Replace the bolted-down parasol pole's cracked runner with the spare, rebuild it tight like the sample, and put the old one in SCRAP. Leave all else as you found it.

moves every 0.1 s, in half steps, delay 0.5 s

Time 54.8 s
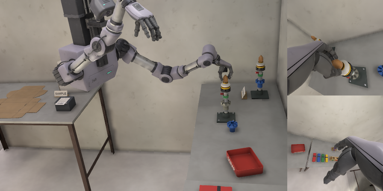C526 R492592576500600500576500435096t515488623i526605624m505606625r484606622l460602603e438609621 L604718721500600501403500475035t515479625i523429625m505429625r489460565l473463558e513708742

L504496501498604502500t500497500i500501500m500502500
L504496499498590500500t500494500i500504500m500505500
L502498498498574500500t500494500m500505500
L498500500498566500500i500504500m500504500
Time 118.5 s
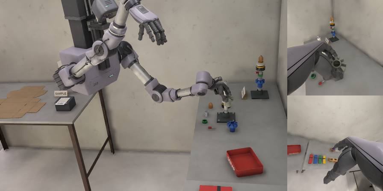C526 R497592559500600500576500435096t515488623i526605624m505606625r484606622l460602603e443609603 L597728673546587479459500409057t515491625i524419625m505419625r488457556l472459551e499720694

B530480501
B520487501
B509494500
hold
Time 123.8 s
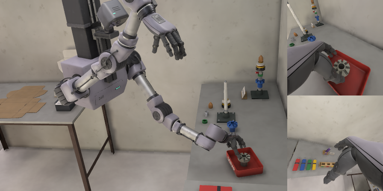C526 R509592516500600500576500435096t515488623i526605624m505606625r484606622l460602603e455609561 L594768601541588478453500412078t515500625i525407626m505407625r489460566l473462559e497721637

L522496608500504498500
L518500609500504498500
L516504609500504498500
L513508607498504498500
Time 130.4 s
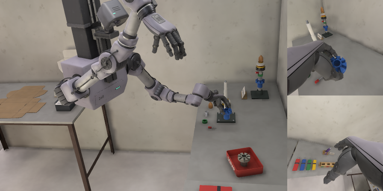C526 R509592516500600500576500435096t515488623i526605624m505606625r484606622l460602603e455609561 L594746673541587472444500417056t515490625i524418625m505420625r488458556l472460551e496726715

L536404485502492500500
L529424488502494500500
L519450491500496498500
L509474495
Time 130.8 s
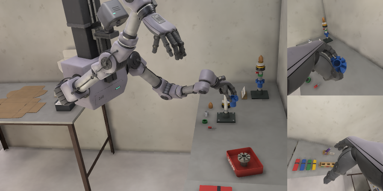C526 R509592516500600500576500435096t515488623i526605624m505606625r484606622l460602603e455609561 L603724670542587474449499414056t515490625i524418625m505420625r488458556l472460551e510722706

hold
hold
hold
hold
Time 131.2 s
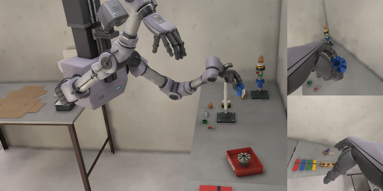C526 R509592516500600500576500435096t515488623i526605624m505606625r484606622l460602603e455609561 L610706667543587477453500412056t515490625i524418625m505420625r488458556l472460551e522716691

Lt502485499r500499500l500499499 B499501500
B494504500
L500500502 B485510500
B474517499
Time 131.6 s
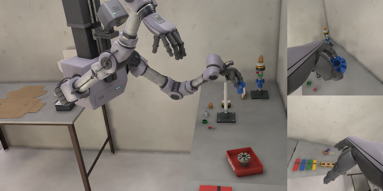C526 R509592516500600500576500435096t515488623i526605624m505606625r484606622l460602603e455609561 L611704666544587477453500411056t515490625i524418625m505420625r488458556l472460551e524715688

B463524499
B456529499
B451533499
B447536498
B448535498
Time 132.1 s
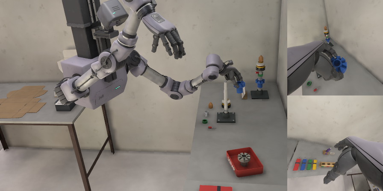C526 R508592519500600500576500435096t515488623i526605624m505606625r484606622l460602603e454609564 L610704669544587476453500411056t516490625i524418625m505420625r488457556l472459550e523715692

B449534498
B454531499
B462526499
B470521499
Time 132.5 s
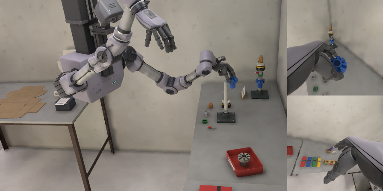C526 R502592539500600500576500435096t515488623i526605624m505606625r484606622l460602603e448609585 L604704689544587476453500412056t516490625i524418625m505420625r488457556l472459550e517715712

B480514500
B490506500
hold
hold
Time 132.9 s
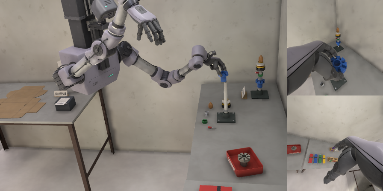C526 R494592565500600500576500435096t515488623i526605624m505606625r484606622l460602603e441609609 L597704714544587476453500412056t516490625i524418625m505420625r488457556l472459550e510715737

hold
hold
hold
hold
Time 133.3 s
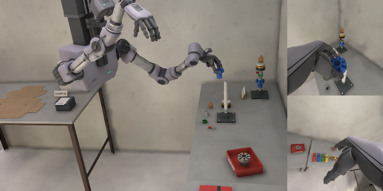C526 R491592576500600500576500435096t515488623i526605624m505606625r484606622l460602603e437609621 L594704726544587476453500412056t516490625i524418625m505420625r488457556l472459550e507715748

L512498496500498500500
L525496492500494500500
L537494489500492500500
L541496488500490500500
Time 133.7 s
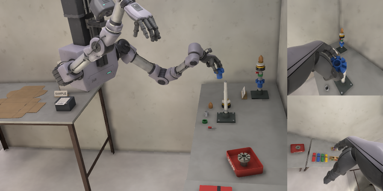C526 R491592575500600500576500435096t515488623i526605624m505606625r484606622l460602603e437609620 L594704724544587476453500412056t516490625i524418625m505420625r488457556l472459550e507715747

L531506491500490500500
L518514495500492498500
L506514497t500484499
hold
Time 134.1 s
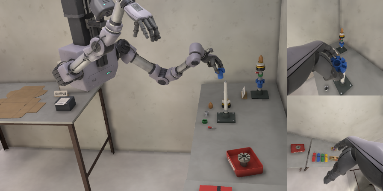C526 R491592575500600500576500435096t515488623i526605624m505606625r484606622l460602603e437609620 L596703724544587477454500411056t516490625i524418625m505420625r488457556l472459550e508714744

hold
hold
hold
L502510502501500506500
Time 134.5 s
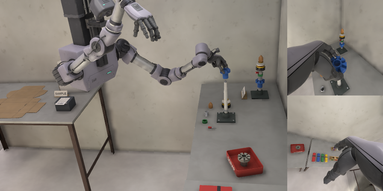C526 R491592575500600500576500435096t515488623i526605624m505606625r484606622l460602603e437609620 L603704722546587480460499408056t516490625i524418625m505420625r488457556l472459550e511711737

L503520504501500510500
L502524502
L500528502
L500538500
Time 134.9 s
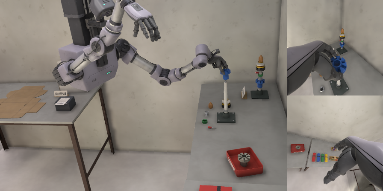C526 R491592575500600500576500435096t515488623i526605624m505606625r484606622l460602603e437609620 L603705722546586480461500408056t515490625i524418625m505420625r488457556l472459550e511712737

L500544500
L500552500
L500560500
L498552500
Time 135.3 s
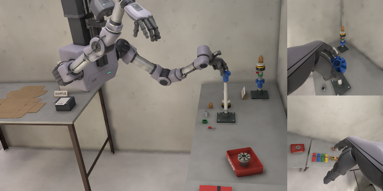C526 R491592575500600500576500435096t515488623i526605624m505606625r484606622l460602603e437609620 L604709722542588480461499408056t515490625i524418625m505420625r488457556l472459550e511711737

L500538498
L500532500
L500534500t502485499
L500548500
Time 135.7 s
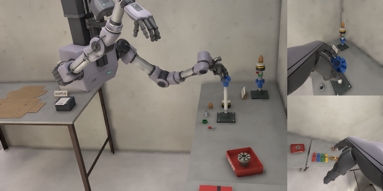C526 R491592575500600500576500435096t515488623i526605624m505606625r484606622l460602603e437609620 L604720722542588481461499408056t515490625i524418625m505420625r488457556l472459550e508715738

L500564500
L500572500
L500572500
L500570500
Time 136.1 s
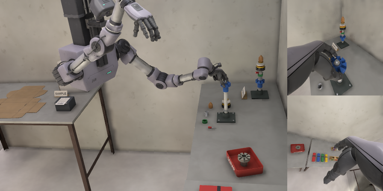C526 R491592575500600500576500435096t515488623i526605624m505606625r484606622l460602603e437609620 L603728722542588480461499408056t515490625i524418625m505420625r488457556l472459550e504718739

L500570500
L500566500
L500556500t501488499i500506499m500505499
L500540500t500496500i500502500m500502500
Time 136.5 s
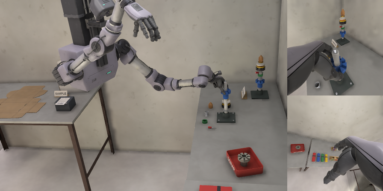C526 R491592575500600500576500435096t515488623i526605624m505606625r484606622l460602603e437609620 L603742722542588481461499408056t515490625i524418625m505420625r488457556l472459550e501721740

L500524500t500501500i500499500m500499500
hold
L500502500t500501500i500499500m500499500
Li500499500m500499500
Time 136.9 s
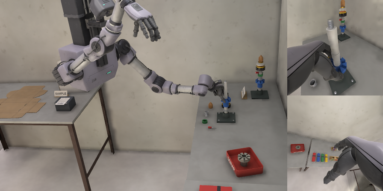C526 R491592575500600500576500435096t515488623i526605624m505606625r484606622l460602603e437609620 L603757722542588481461499408056t515491625i524418625m505420625r488457556l472459550e497724739

Lt500503500i500497500m500497500
Lt500507500i501493500m500490500r500501503l500501502
Lt500509500i501491500m500488500r500501505l501502505
Lt500506500m500491500r500501505l501502506
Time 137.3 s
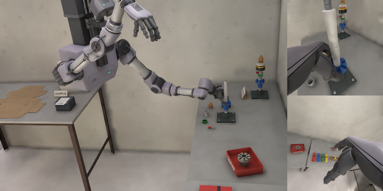C526 R491592575500600500576500435096t515488623i526605624m505606625r484606622l460602603e437609620 L603761722543588480461499408060t515492625i524417625m505419625r488457556l472459550e496725738

Lt500501500r500501505l501502506
L502500498r500501505l500501504
Lr500501504
Lr500501503l500500502
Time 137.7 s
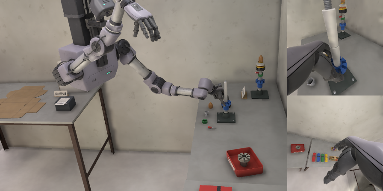C526 R491592575500600500576500435096t515488623i526605624m505606625r484606622l460602603e437609620 L603761722543588480461499408066t515495625i524414625m505415625r488457557l472460551e496725738

Ll500500501
hold
hold
L485490506502502498500
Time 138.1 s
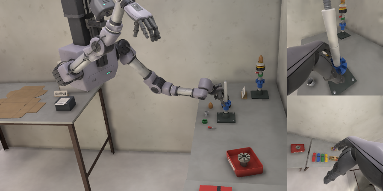C526 R491592575500600500576500435096t515488623i526605624m505606625r484606622l460602603e437609620 L604761722542588480461499408078t515500625i525407625m505407625r489459564l473463558e497724738

L466488515
L443508528502502498500
L428532537500500498500i500502500m500502500
L421550544t500496500i499505500m500505500
L420558546500498498500t500493500i499509500m500509500
L424560545t500490500i499510500m500511500
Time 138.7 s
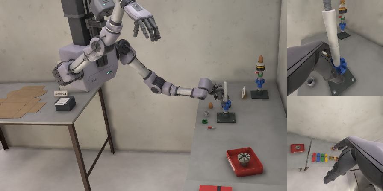C526 R491592575500600500576500435096t515488623i526605624m505606625r484606622l460602603e437609620 L603761722543588480460499408078t515500625i525407625m505407625r489460566l473462559e496725739

L429558541t500490500i499511500m500511500
L442546533498500500500t500490500i500505500m500505500
L461530522498500498500t500492500i500505500m500505500
L481514509t500499500i500502500m500502500
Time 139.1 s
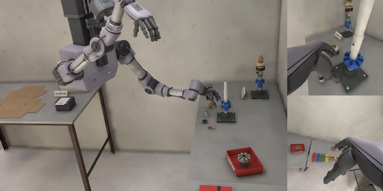C526 R491592575500600500576500435096t515488623i526605624m505606625r484606622l460602603e437609620 L588765730544588481460500408076t515499625i525409625m505408625r489460566l473462559e484731752

Lt500495499i500506499m500506499r500500498l500500498
Lt500500499i500501500m500501500r500501500l500500501
L502500500t500497500i500501500m500501500r500500501l500500501
L502504502t500501500i500498500r500500501l500500501
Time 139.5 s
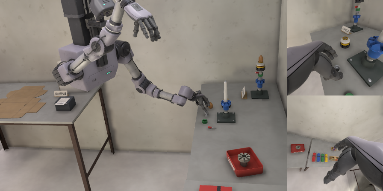C526 R491592575500600500576500435096t515488623i526605624m505606625r484606622l460602603e437609620 L573777738545587481460500408052t515488625i523421625m505421625r489460566l473462559e470734764

L506514499i500499500m500499500
L509526495t500499500i500501500m500501500
L509532493t500495500i500504500m500505500
L509530495m500505500
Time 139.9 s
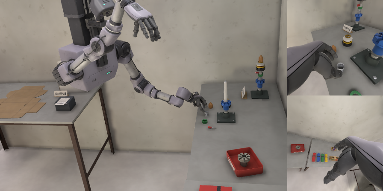C526 R491592575500600500576500435096t515488623i526605624m505606625r484606622l460602603e437609620 L571779739546587480460500408042t515482624i523425625m505425625r489460565l473462559e468734766

L510524497t500495500i500504500m500505500
L506516497t500496500i500504500m500505500
L502508498t500496500i500504500
Lt500496500i500504500m500505500
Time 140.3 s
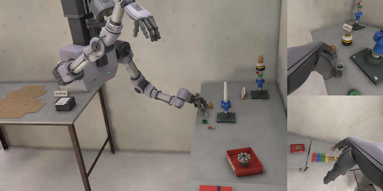C526 R491592575500600500576500435096t515488623i526605624m505606625r484606622l460602603e437609620 L572782739546587480460500408044t515483624i523424625m505424625r489460566l473462560e468734764

Lt500496500i500504500m500505500
Lt500496500i500504500
Lt500501500i500504500m500502500
Lt500498500i500501500
